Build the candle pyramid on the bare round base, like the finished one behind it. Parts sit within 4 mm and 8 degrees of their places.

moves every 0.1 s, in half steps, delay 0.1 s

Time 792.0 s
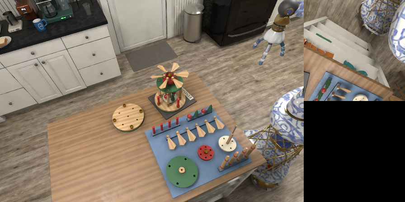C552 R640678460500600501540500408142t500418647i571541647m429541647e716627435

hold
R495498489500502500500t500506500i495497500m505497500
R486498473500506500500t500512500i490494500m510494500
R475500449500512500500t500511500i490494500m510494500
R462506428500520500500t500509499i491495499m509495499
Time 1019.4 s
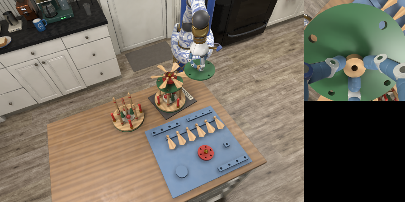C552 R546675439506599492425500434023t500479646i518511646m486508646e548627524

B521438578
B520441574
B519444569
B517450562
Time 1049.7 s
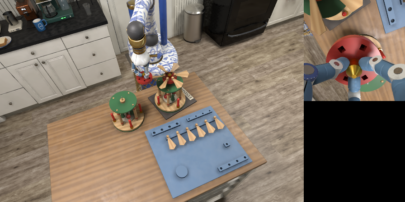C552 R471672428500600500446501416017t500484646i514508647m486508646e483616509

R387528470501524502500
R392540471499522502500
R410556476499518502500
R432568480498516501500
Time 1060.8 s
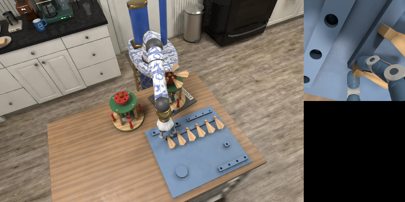C552 R498748380504599487536486408078t500385625i513505648m489505647e490658465

R500468500500502500500
R499448502502514499500
R499426502506530498500
R493406506506546498500
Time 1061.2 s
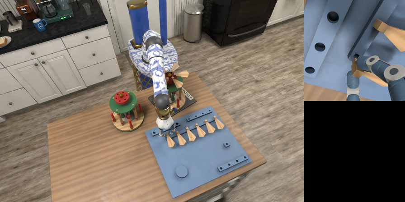C552 R498741380504599487532486406078t500385625i512505648m489504647e490655467

R488398508508556498500
R482400511508558498500
R477408515508560498500
R472416518506560500500
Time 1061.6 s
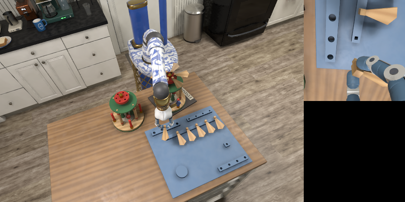C552 R496720382501600490495491401078t500385625i512505648m489504647e491650469

R467422522506560500500
R464430525506562500500
R458436529507562502500
R453444532505560503500
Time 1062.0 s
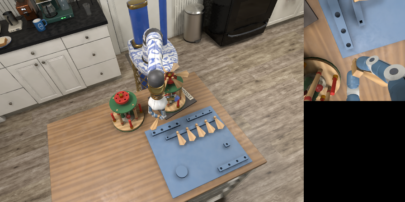C552 R489703387498600495451494413078t500385625i512505648m489504647e490646472

R449448533503560503500
R446456536503560503500
R442462538504562505500
R438468539504562505500
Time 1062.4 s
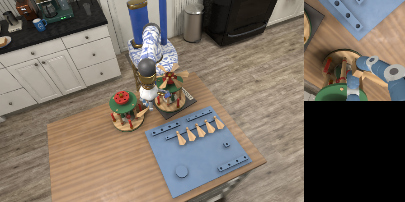C552 R478691394495600498418495443078t500385625i512505648m489504647e488641476

R437472541504560505500
R436476544502560506500
R434480544502560508500
R430482547500560508500
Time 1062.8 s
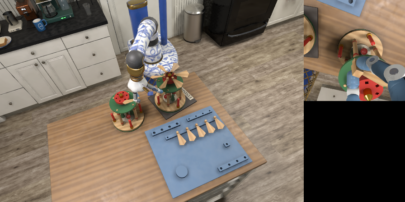C552 R465685403492600503401492485078t500385625i512505648m489504647e485635481

R426486548500560508500
R423490551500560508500
R419500552499560511500
R421524552499558511500
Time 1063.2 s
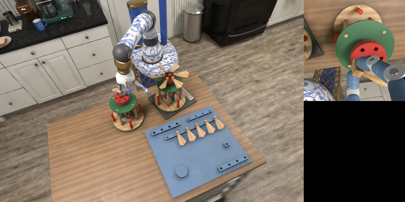C552 R449682414488599508406487530078t500385625i512505648m489504647e483630486

R430542547498552509500
R454550530500536506500
R481544514499518504500
R497526503499506504500
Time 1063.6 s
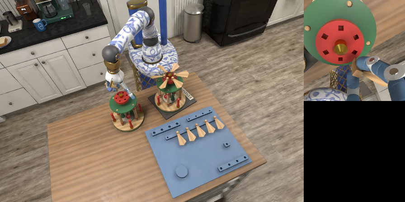C552 R435690424486598511424482562078t500385625i512505648m489504647e481627489

R500506500501502502500
R500500500
hold
hold
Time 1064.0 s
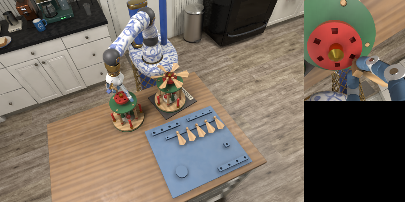C552 R434693424485598512426481565078t500385625i512505648m489504647e482628489

R501502498504498493500
R501506496508498485500
R499510496
R500510500
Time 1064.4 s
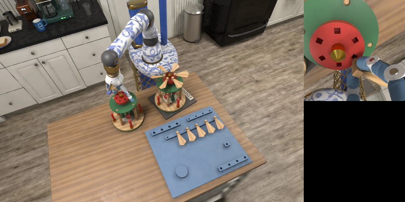C552 R435694424490598515425483563078t500385625i512505648m489504647e480629487

R501508502
R500508500
R499510498
R500510500
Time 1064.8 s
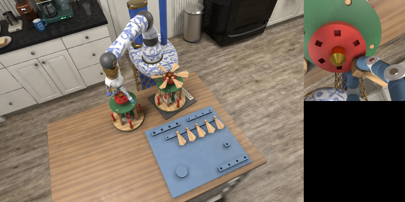C552 R434696424491598515424483563078t500385625i512505648m489504647e480630486

R500510500
R500510500
hold
hold
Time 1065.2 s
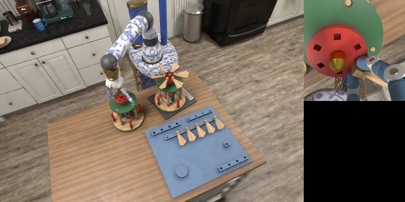C552 R435698424491598515424483563078t500385625i512505648m489504647e480630485

hold
Ri505503500m495503500
hold
Ri505503500m495503500
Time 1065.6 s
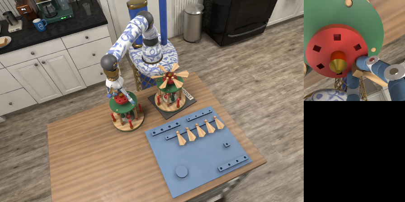C552 R435698424491598515424483563079t500385625i513505648m488504647e480630486

Ri505503499m495503499
Ri505504499m495504499
Ri505504499m495505499
Ri504504500m495505500
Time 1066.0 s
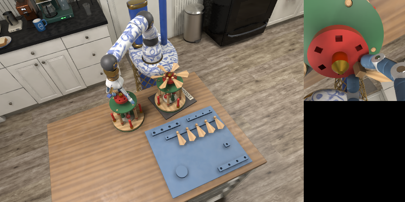C552 R435698424491598515424483563088t500385625i519509647m482508646e480630486

hold
hold
hold
R500488500
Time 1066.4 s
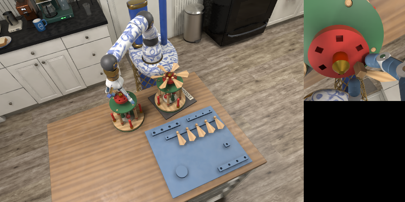C552 R435698424491598515424483563095t500385625i523513647m478513646e480630486

R500474500499498498500
R501450498501486496500
R508430491501472496500
R527430469500456494500
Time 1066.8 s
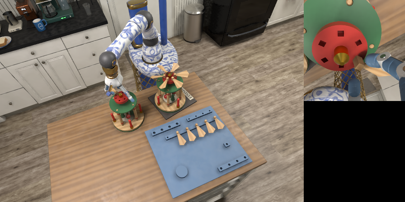C552 R435692424492599515422485560096t500385625i523513647m477513646e479630486

R545444447501446489500
R557482431501440489500
R557520431501440489500
R556542436499440490500
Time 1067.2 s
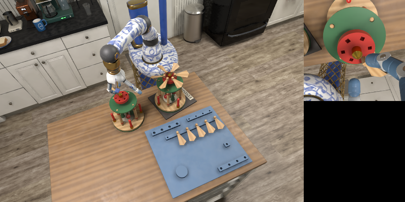C552 R443682414493599513404490527096t500385625i523513647m477513646e476635481

R552550441497440490500
R550550448497440490500
R551550452498440492500
R552550456498440492500
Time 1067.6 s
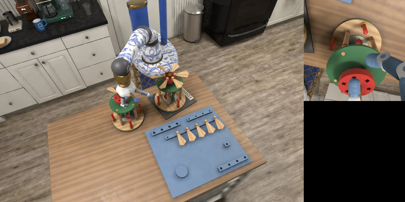C552 R455693400495599509403497477096t500385625i523513647m477513646e477647471

R555550461498440492500
R555548467498440492500
R558548471496440493500
R559548475496440493500
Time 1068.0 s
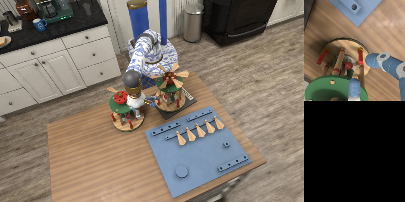C552 R466702392496600507419501441096t500385625i523513647m477513646e480652468

R563548480496440495500
R566550483496440495500
R569550488494440495500
R571550492494440495500
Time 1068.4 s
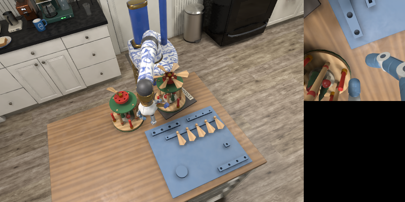C552 R479713387498600504453503412096t500385625i523513647m477513646e485655466

R574550495495440497500
R579556498495442497500
R583560499495442497500
R584564501495444497500
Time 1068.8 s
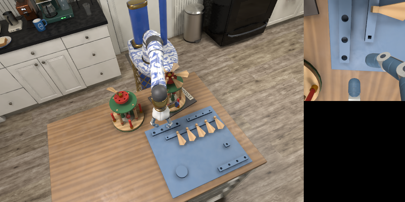C552 R495725386500600500496500400096t500385625i523513647m477513646e492655467

R579564500495448497500
R558554500496462499500
R534540501498478499500
R515522502498490499500
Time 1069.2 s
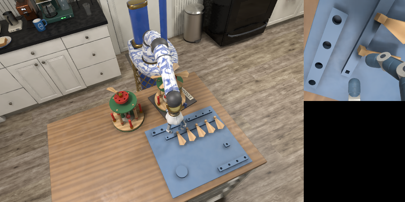C552 R511738385501600498532497405096t500385625i523513647m477513646e498659466

hold
R500498500
hold
R500502500
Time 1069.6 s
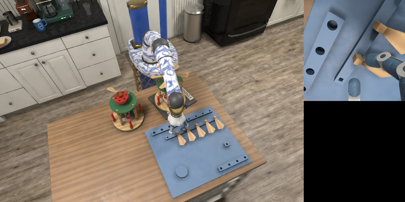C552 R513741385502600497537496407096t500385625i523513647m477513646e498659466

R498514501
R498526501
R498532501
R498530501501500502500
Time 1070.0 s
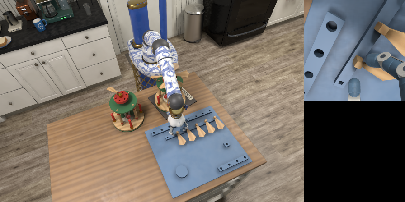C552 R513744386502600497537496407096t500385625i523513647m477513646e498660465

R500518500
hold
hold
hold
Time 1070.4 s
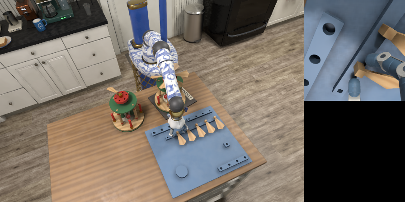C552 R513748386501600497537497407096t500385625i523513647m477513646e499662464

hold
Ri494497501m505497501
Ri495497501
Ri495497501m505497501
Ri493496499m506497500
Ri492496499m507496500
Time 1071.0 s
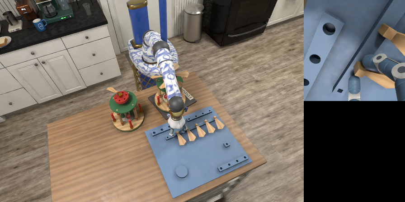C552 R513748386501600497537497407089t500385625i518510648m481511648e499662464

Ri492496498m507496499
Ri492496498m508495498
R498500501i491495497m509495497
Rm509495496
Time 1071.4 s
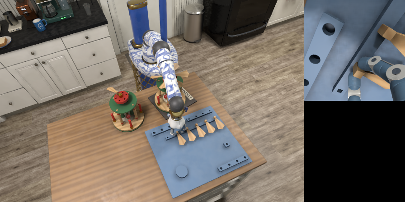C552 R513748386501600497537497407080t500385625i513507647m488507647e499662464

Ri491497497
Rm508498497
hold
Ri491498496
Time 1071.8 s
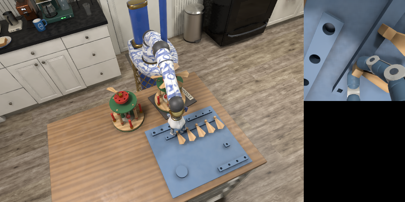C552 R513748385501600497537497407078t500385625i513505648m489505647e499662464

R498494501
R498486501
R498476501
R498466501
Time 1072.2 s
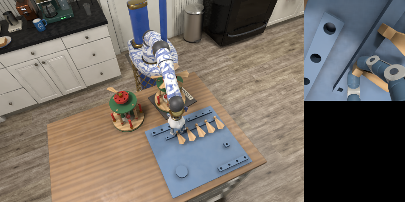C552 R513747385501600497537497407078t500385625i513505648m489505648e499661465

R497450503500498500500
R491430505499494498500
R476410511499490498500
R457398519500486500500
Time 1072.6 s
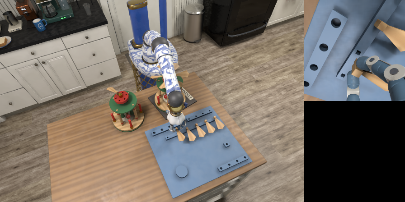C552 R511734386502600496539496408078t500385625i512505648m489504648e496653468

R441400525500484500500
R428410531499484498500
R416420535499484498500
R409428539500482500500
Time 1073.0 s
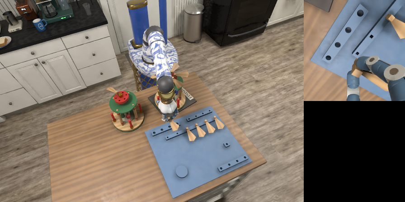C552 R500715391503600496548495412078t500385625i512505648m489504648e490643474

R403436540500482500500
R401444541500482500500
R400448541500482500500
R400450541498482501500
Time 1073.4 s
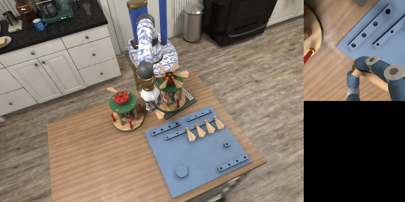C552 R477700401505600495561494421078t500385625i512505648m489504648e478630486

R398452544498482501500
R396458544500484500500
R398470542500488500500
R407486539500490500500
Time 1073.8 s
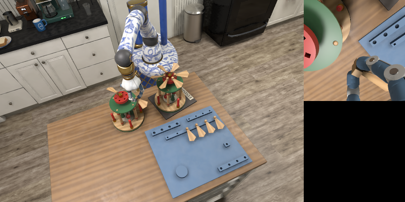C552 R458691409505600495569492428078t500385625i512505648m489504648e472626493

R435506527500492500500
R463522515
R485518504
hold
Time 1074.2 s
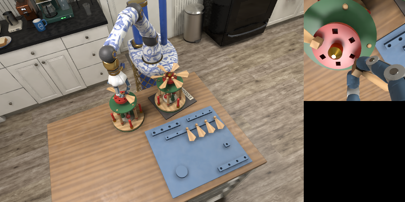C552 R444692416506600495573492432078t500385625i512505648m489504648e467624496

hold
hold
R502502499499498502500
R501504502493496510500
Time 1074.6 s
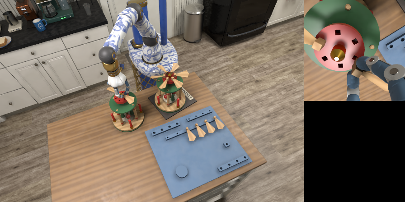C552 R443692416506600495573492432078t500385625i512505648m489504648e466624496

R501508504485496519500
R501508504487498514500
R501508502
R498508499
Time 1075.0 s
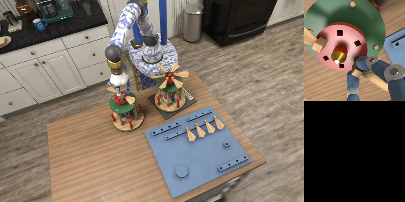C552 R443694416497599487575494435078t500385625i512505648m489504648e470621501

R500508500
R501508502
R500508500
R499510498
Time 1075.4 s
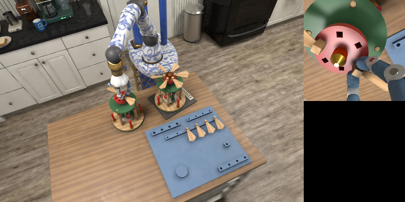C552 R443696416497599488575494435078t500385625i512505648m489504648e470621501

R502508499
R502504499
R500502500
hold
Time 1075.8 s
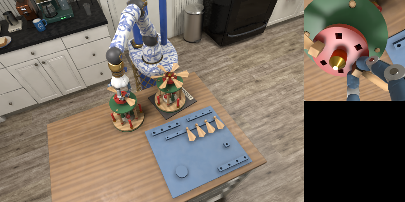C552 R443698416497599488575494435078t500385625i512505648m489504648e470621500

hold
hold
Ri505503500m495503500
hold
Ri505503500m495503500
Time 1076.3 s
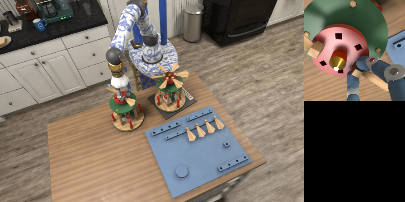C552 R443698416497599488575494435079t500385625i513505648m488505648e470621500

Ri505503499m495503499
Ri505504499m495504499
Ri505505499m495504499
Ri504504500m495505500
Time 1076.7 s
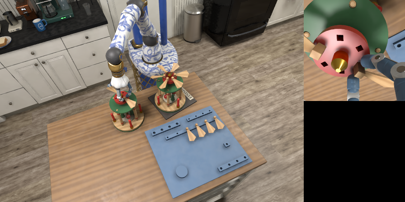C552 R443698416497599488575494435088t500385625i519509647m482508647e470621500

hold
hold
hold
hold
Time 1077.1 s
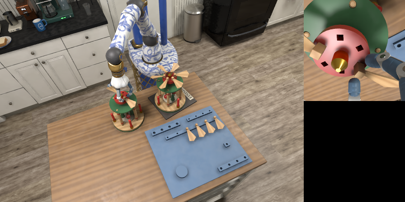C552 R443698416497599488575494435095t500385625i523513647m477513647e470621500

hold
hold
R500488500
R500472500
